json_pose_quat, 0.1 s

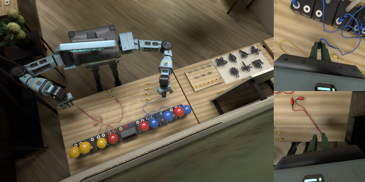R 420 -302 1002, 18 6 -98, 30 -95 -1, 16. L 497 490 913, 38 8 -92, 20 -98 0, 13. Base. Camera 848 85 2208, -33 13 -94, 24 97 5
{"right": {"position": [0.420, -0.302, 1.002], "rotation": [0.017, -0.984, -0.149, -0.092], "gripper": 0.016}, "left": {"position": [0.497, 0.490, 0.913], "rotation": [0.022, -0.975, -0.098, -0.197], "gripper": 0.013}, "base": [0.000, 0.000, 0.000]}

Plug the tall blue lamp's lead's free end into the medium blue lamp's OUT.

{"right": {"position": [0.421, -0.302, 1.003]}, "left": {"position": [0.516, 0.547, 0.911], "rotation": [0.030, -0.947, -0.083, -0.309], "gripper": 0.000}}
